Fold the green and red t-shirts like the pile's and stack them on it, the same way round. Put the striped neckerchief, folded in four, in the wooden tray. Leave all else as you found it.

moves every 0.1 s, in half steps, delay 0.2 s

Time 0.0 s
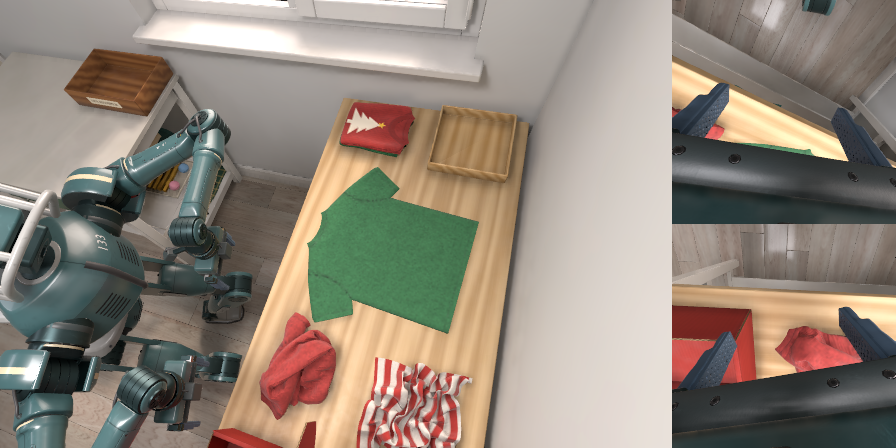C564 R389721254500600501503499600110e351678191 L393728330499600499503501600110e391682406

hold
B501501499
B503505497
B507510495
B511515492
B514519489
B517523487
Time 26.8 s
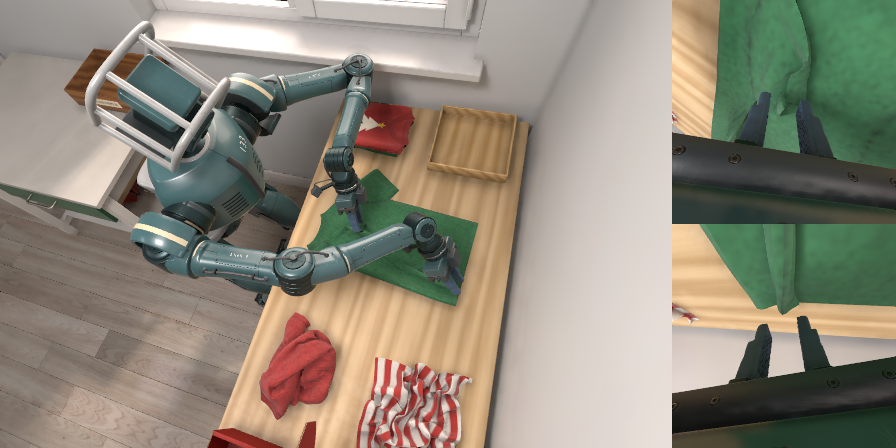C564 R541749316545578456536529589029e448693312 L479749363513588455519542589029e485702462

R453456487515502503500 L552458499526506487500
R445462488515502503500 L558462501525506488500
R441472486515500503500 L557470503522506489500
R440478488513498506503 L555480504520504489500
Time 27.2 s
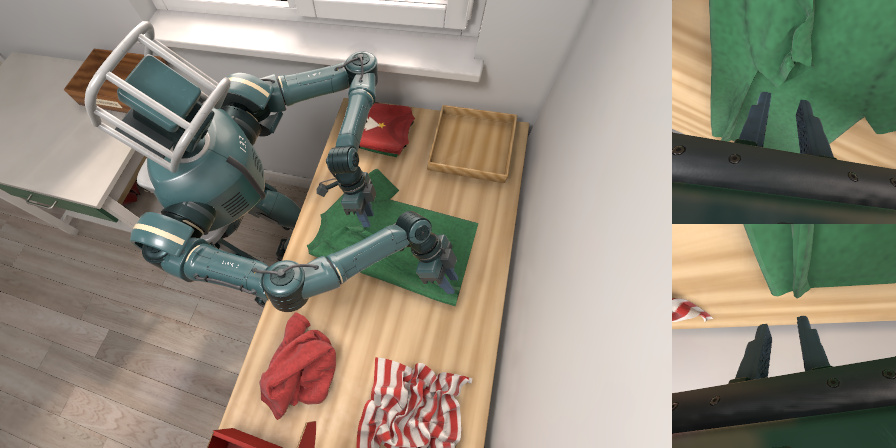C564 R535739314543583464536520591029e445686301 L487740363521594472526523594029e489693453

R439484489511496508500 L557486506511504491500
R437486493510492510500 L556490507503504492500
R433488495509490511500 L555490509500502493500
R430488495508490510500 L556492507503502492500
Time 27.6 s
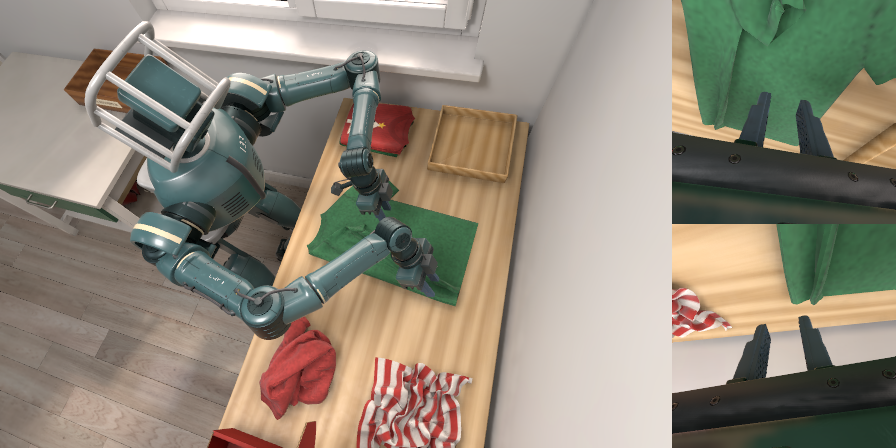C564 R522734312541587473534513593032e437681287 L499735363527595484531508595029e489688448

R426490495508490510500 L558492508503504492500
R420492496509490511500 L558492511500504493500
R416492498509490511500 L560494512500502493500
R413494498508490510503 L561494513502502494500
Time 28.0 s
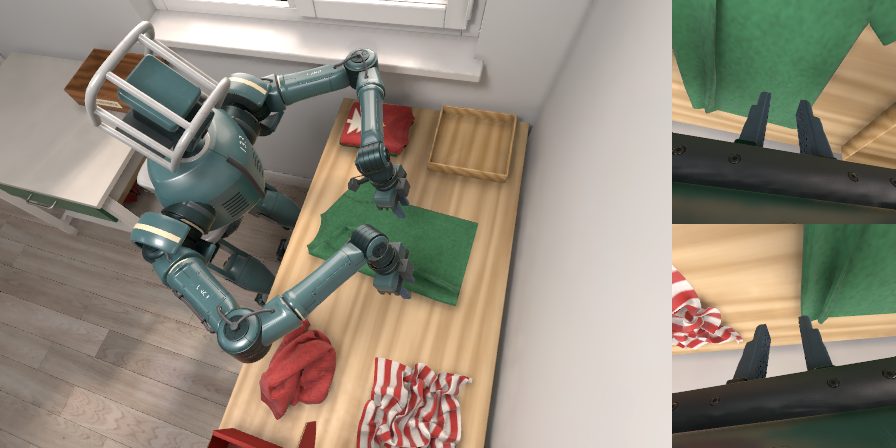C564 R507732311536591482526509596032e427679276 L511733365531594484533505594029e489688449

R408496499508490510500 L561496513503504492500
R407496501509490511500 L560496515501504491500
R414496501508490510500 L556498514500504493500
R427498500507492507500 L547498513501502496500
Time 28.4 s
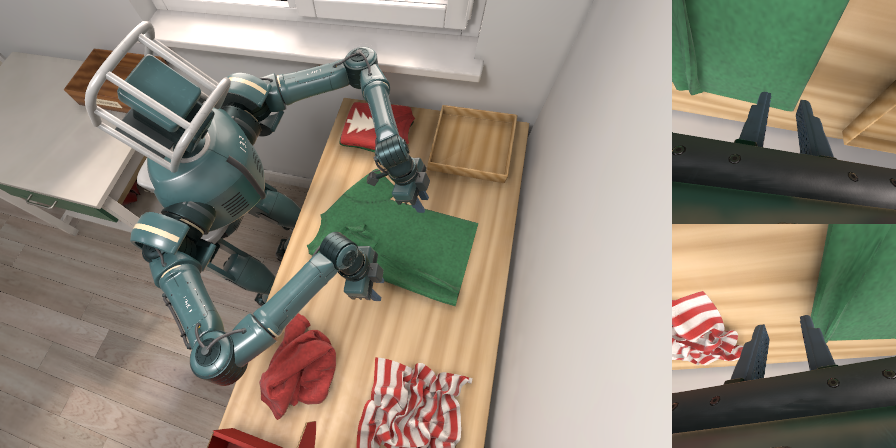C564 R488730311531594490519504598035e416679266 L524732368535592484535502593029e489687450

R444500500505496506500 L535500510
R463500501504498505500 L523500506501500496500
R482500502 L512500504
hold
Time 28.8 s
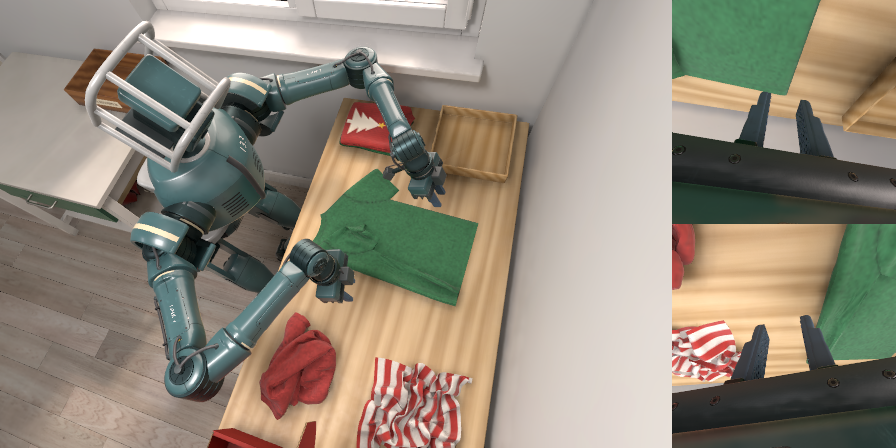C564 R472729312527596496513500599035e405680260 L535732370538591484537501593029e489688450

hold
hold
R500500514500496500500 L504502498
R501500530500494497500 L509504497
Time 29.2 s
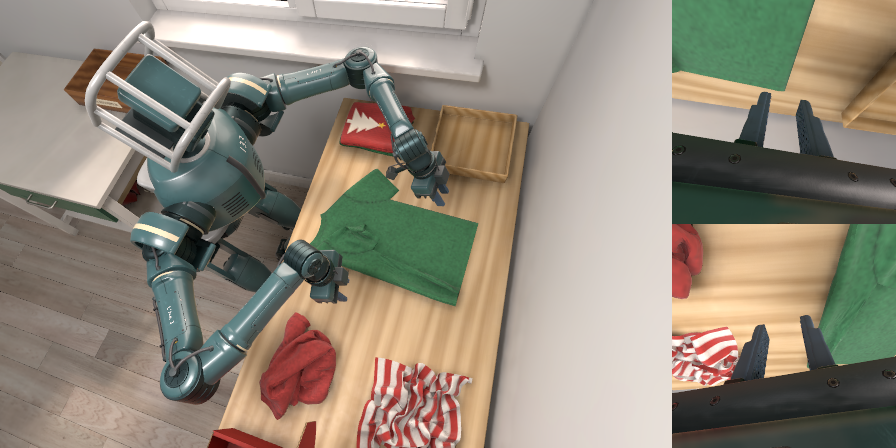C564 R469729312526597497513500599035e404680260 L536732371540590484537500593029e489688450

R503502548501494496500e527488517 L515508493
R504502564501492496500 L520508492
R503502576500490493500 L523510492500502497500
R504504581500488493497 L523512492
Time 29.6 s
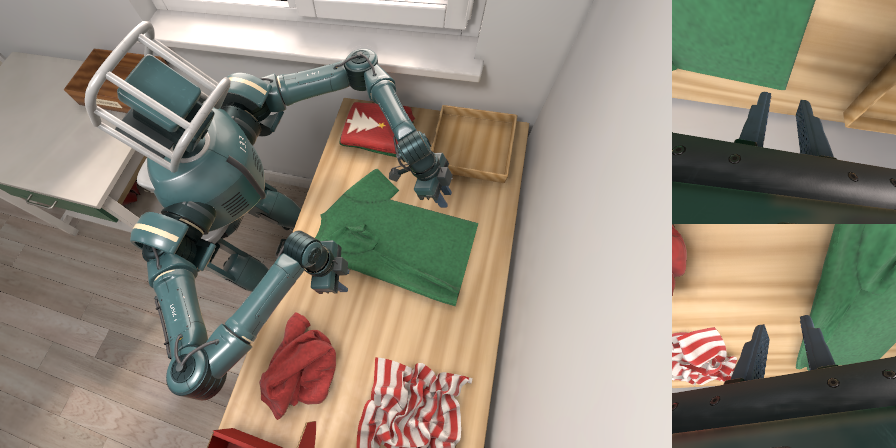C564 R470729319528596498509499600035e407679261 L538733370540591484537500593029e489688449

R507506585500488493500 L523512492500500497500
R509508585502488494500 L524512490
R511508583502488494500 L523512492498500499500
R510508580500488493500 L523514492500500497497
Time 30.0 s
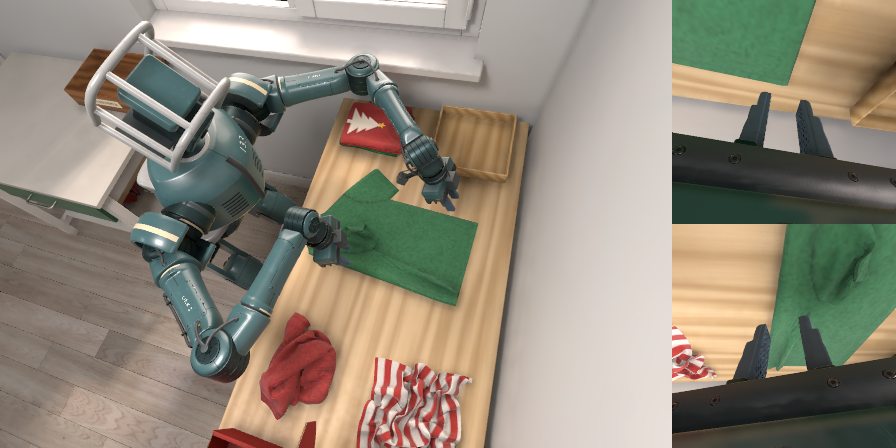C564 R471731337532595500500500600032e418677269 L543735368541590484538500593029e490689446

R512510581501488491500e548494553 L523514492498500496500
R513510580501488491500 L520514492
R516510579502488494500 L520512492
R517512577502488494497 L518514491500500497500
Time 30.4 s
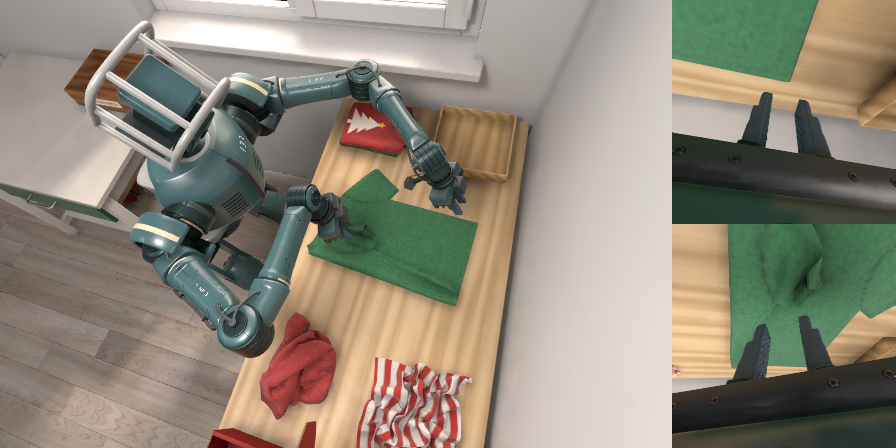C564 R474733354537593504492499600032e430676279 L548739366542589483538500593026e490691442

R520512577500490493497 L517516493
R521514575500490493500 L517516493
R522516576502490494500 L519516494500500497500
R522518574503492495500 L516516491
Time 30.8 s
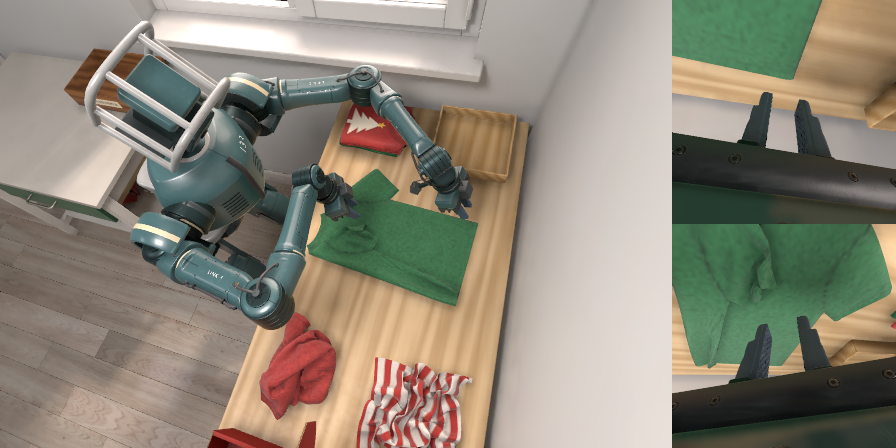C564 R478735370541591507483500599029e439677292 L552742364543588483538500593026e490693439

R522522574502494497500 L515518493
R525526573501494496500 L516518494498500499500
R525530573501492496500 L515518493
R523532572502492494497 L513518495500500497500
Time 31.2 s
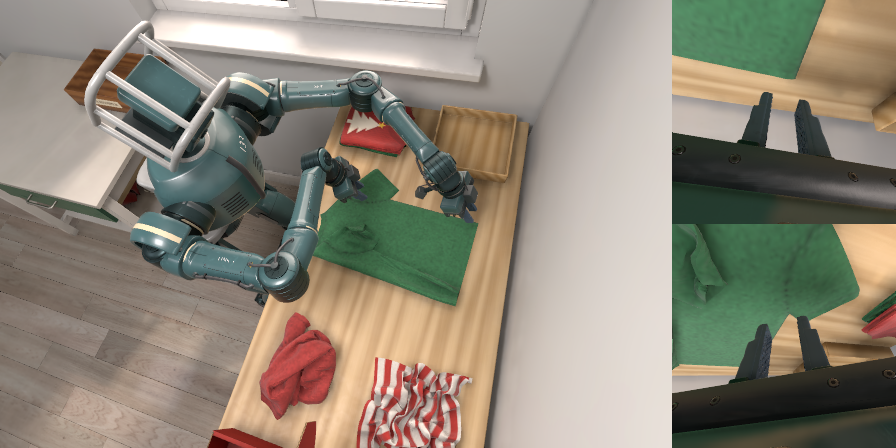C564 R483739386543590510478499598029e446680306 L556746362544588482538500593026e490695436

R523532572502492494500 L513520495
R524534570501492496500 L513520495500500497500
R524532560502494497500 L512518494
R521528551502496497500 L509516494
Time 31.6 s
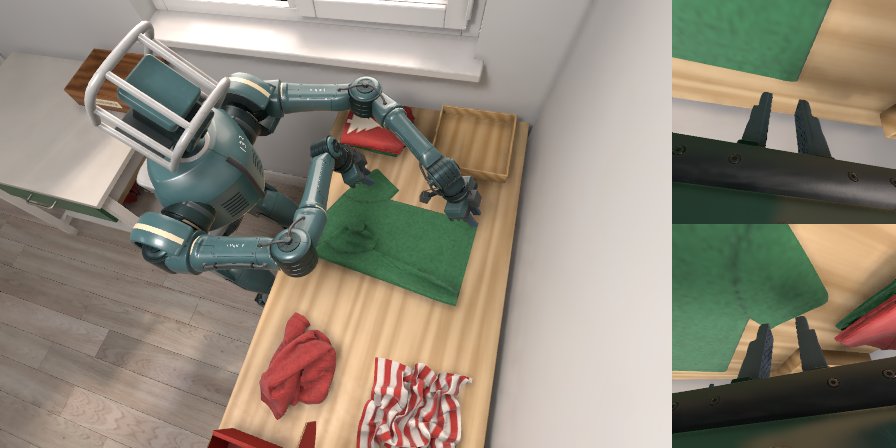C564 R488746402546588513473500596026e449685321 L559750361545587482538500593026e490697433

R515520537502496497500 L505512496
R509512526 L504508498498500499500
R505506511
hold
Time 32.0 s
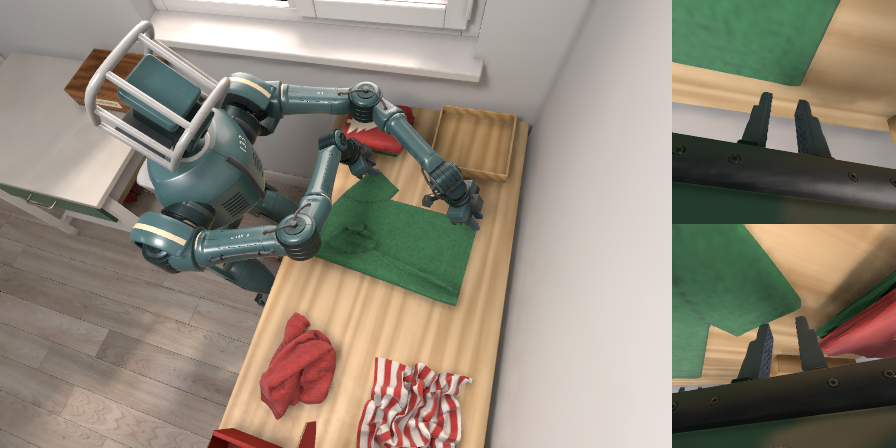C564 R493752412547587516469499595026e450689331 L560753360546587481538500593026e490699431

hold
R500500500
hold
R500508500 L498508499
R500516497 L496518499
R500520497 L494522498
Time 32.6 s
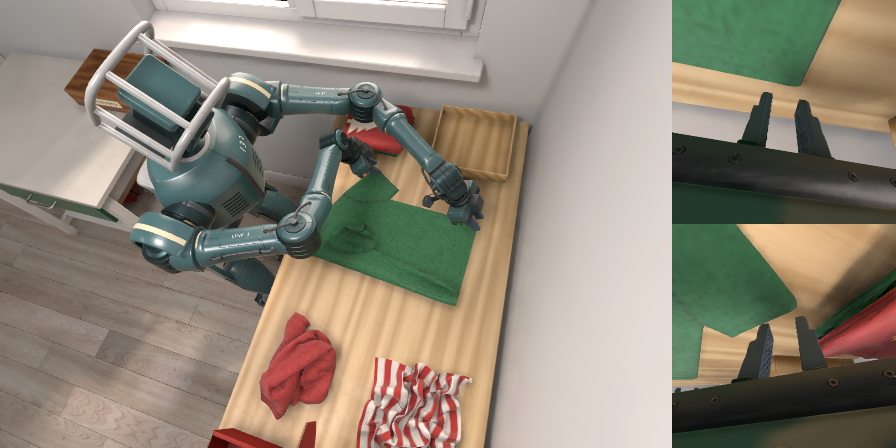C564 R493752413547587516469499595026e450690333 L561753360546587481538500593026e490699431

R500520497 L497520498
R498514499 L497514498
R500510500 L498510499
R500506500 L500506500
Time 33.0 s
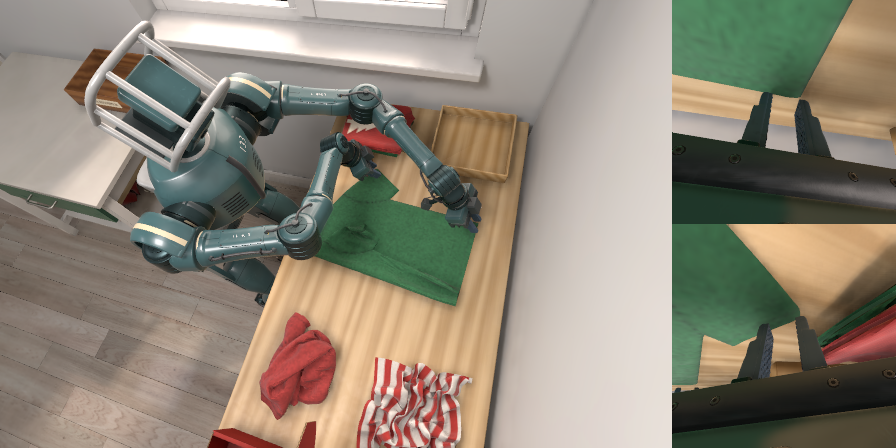C564 R493756412547587516469499595026e450692333 L560757360546587481538500593026e489701431

R500506500 L500506500
R500506500 L500506500
R500506500 L500508500
R500506500 L500508500500500500497
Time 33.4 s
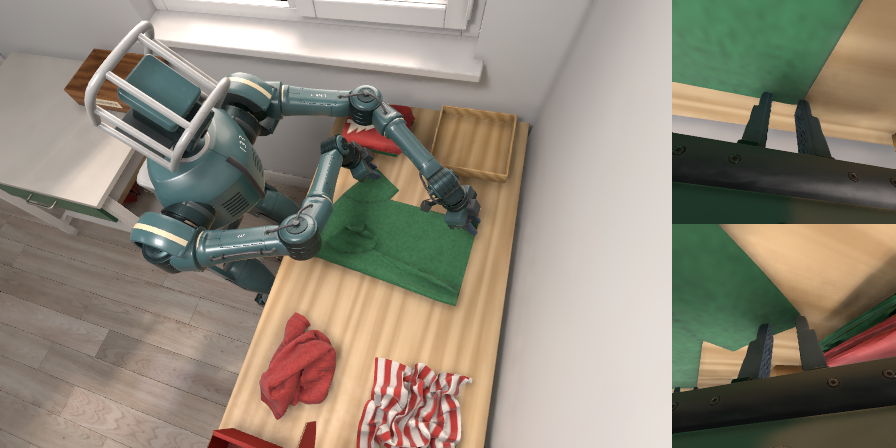C564 R493758412547587516469499595026e450693333 L559759360546587481538500593026e489702430

R500508500500500500497 L500508500
R501508498 L500510500502500501496
R500508497500500500494 L498510499502500501496
R501508496 L498510499
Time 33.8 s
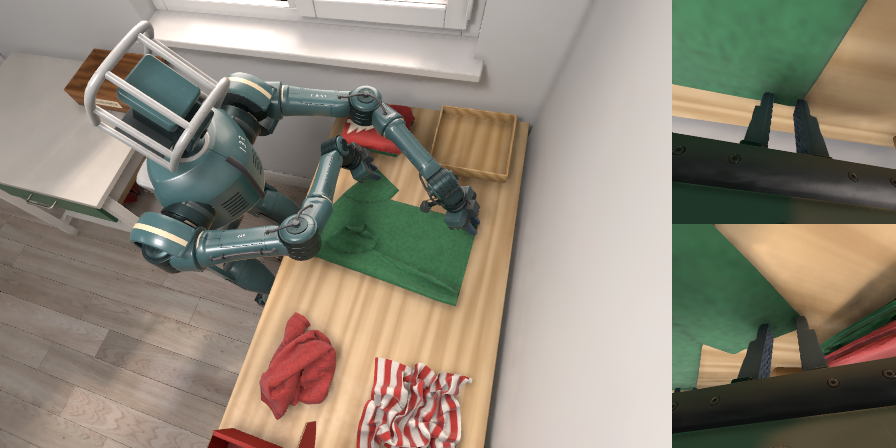C564 R493759412547587516469499595024e450693333 L559759359547586481538500593023e489702430

R501508496499500502497 L498510499502500501497
R502508494 L500510497
R503508495499500502497 L500510497502500501497
R503508492 L498510496
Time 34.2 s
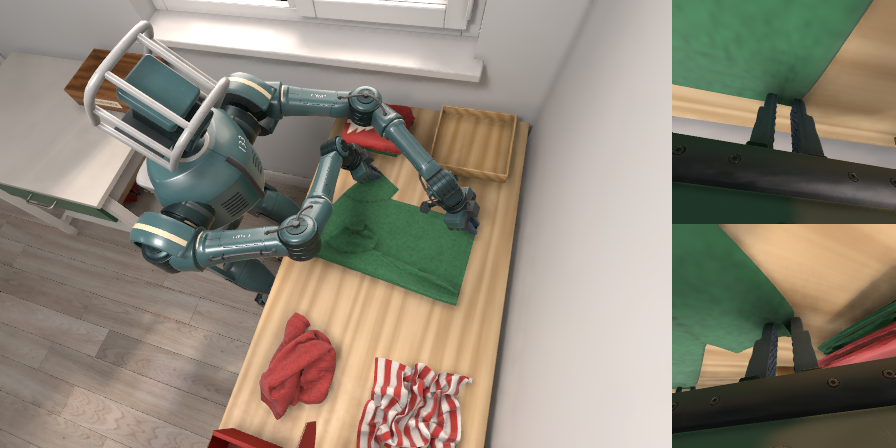C564 R493759411548586516469500595016e450693332 L559759359547586481538500593016e489702430

R503506492499500502494 L498508496502500501493
R505506489499500502494 L497508491502500501493
R502508490 L497510491
R504506491500500500495 L496510492500500500495
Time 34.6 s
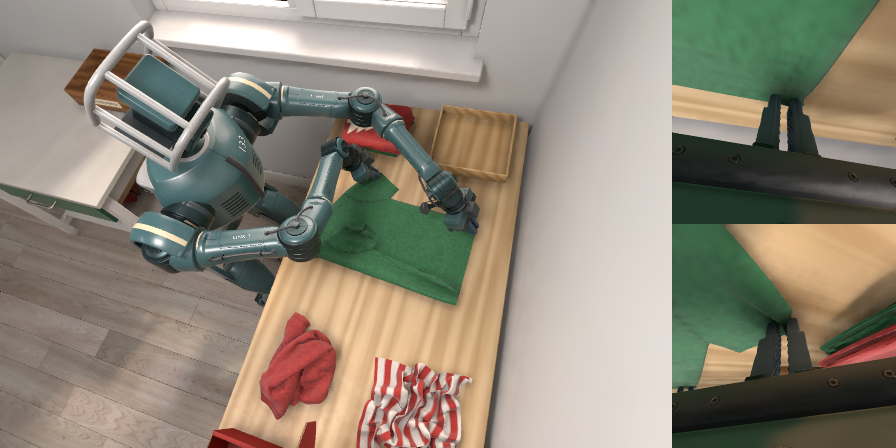C564 R493759410548587515469500595005e450693332 L559759358547586481538500593005e489702429

hold
R502508497 L500508500
L500510500500500503500
hold
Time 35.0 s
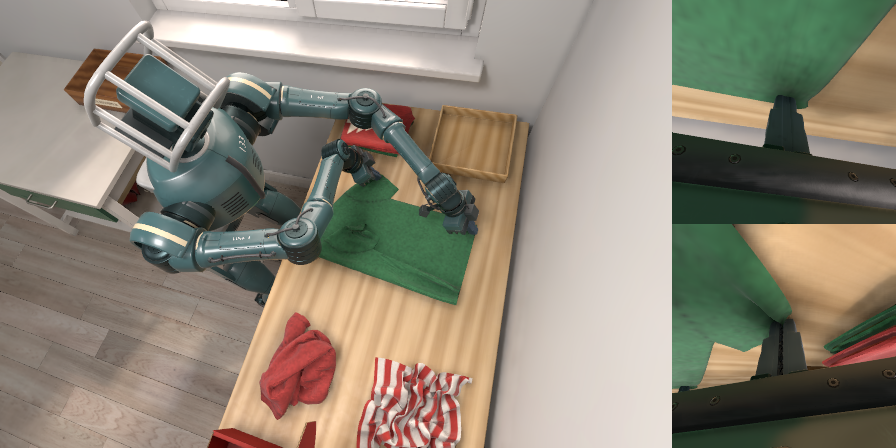C564 R494759409548586516469500595002e450693330 L558759357547586481537500593000e489702428

hold
hold
L500498500502500501510
L499486502502500501515
L499484502
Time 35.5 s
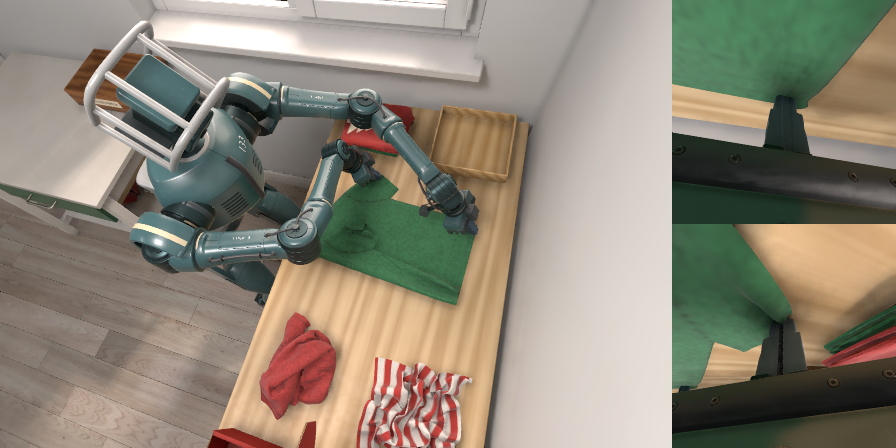C564 R494759409548586516469500595002e450693330 L558759357547586481537500593000e489702428

L500490503500500500517
L500496503
L501496506499500502510
L501498508
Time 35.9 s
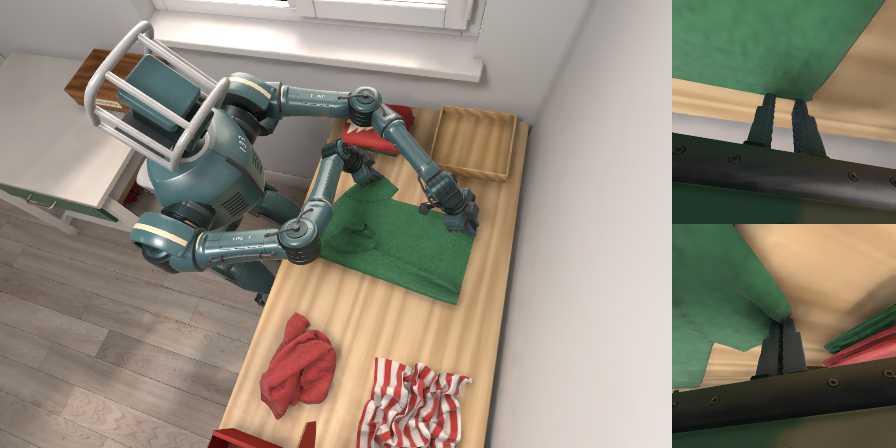C564 R494759409548586516469500595002e450693330 L558757357547587482537499593024e489701428

L501500508
hold
L500502503
hold
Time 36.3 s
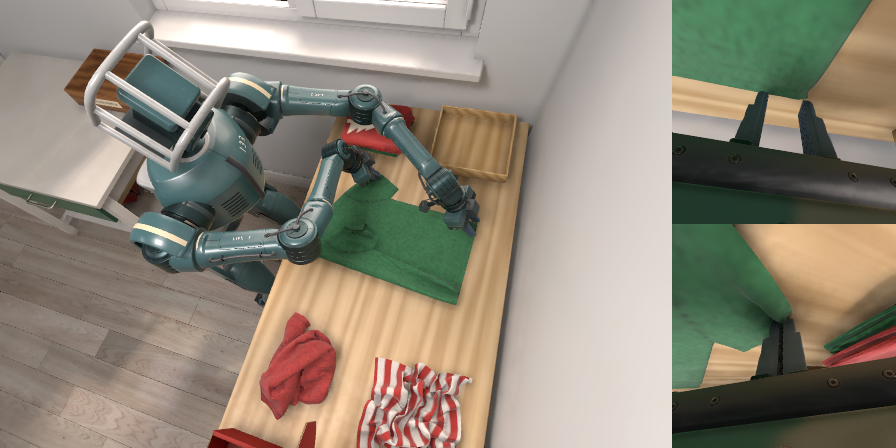C564 R494759409548586516469500595002e450693330 L558756359546587481537500593034e489700430

hold
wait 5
L500506500
L500512497
L498518496
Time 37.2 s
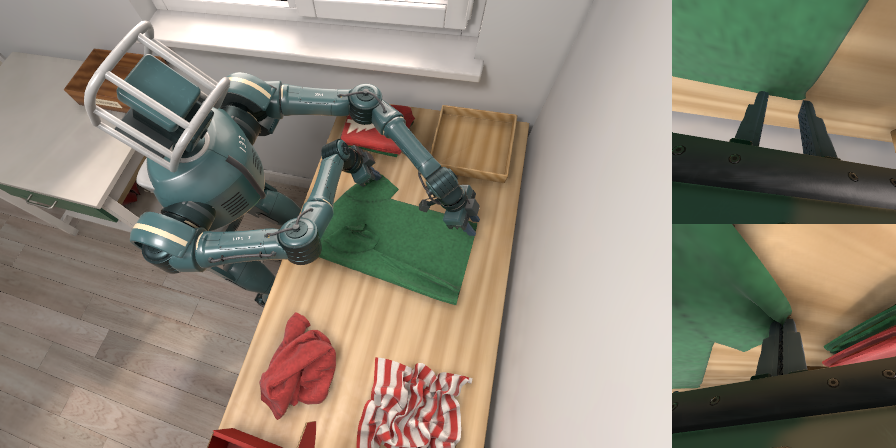C564 R494759409548586516469500595002e450693330 L558756359546587481537500593034e489700430

L498518496
L498516499
L498514499
hold
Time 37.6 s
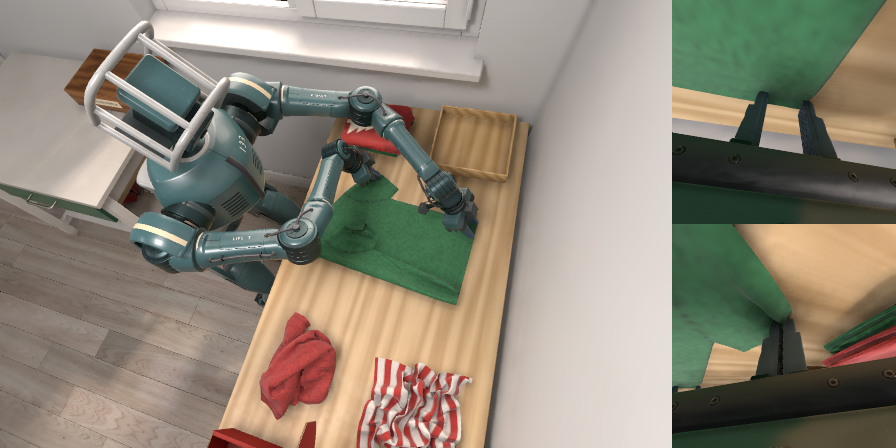C564 R494759409548586516469500595002e450693330 L558759358546587481537500593034e489702430

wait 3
L498512499
hold
L498512499502502501497
hold
L498510499502500501495
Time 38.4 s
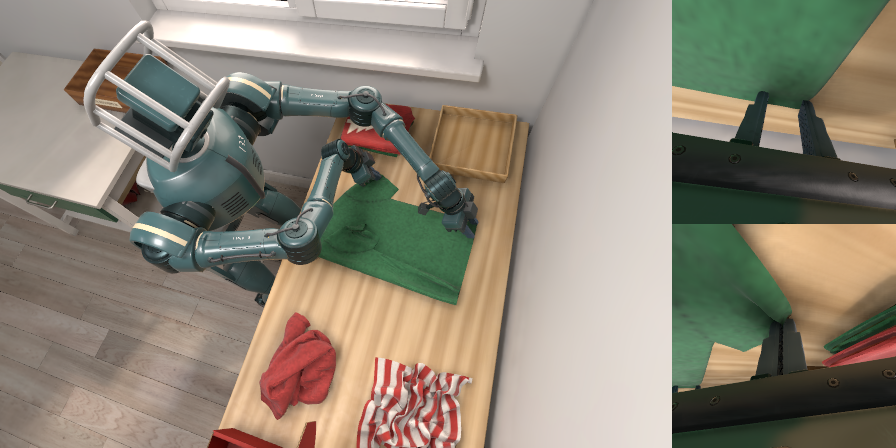C564 R494759409548586516469500595002e450693330 L558759358547586481537500593034e489702430

L498512499
L498512499502500501497
L497512498
L498512499502500501497
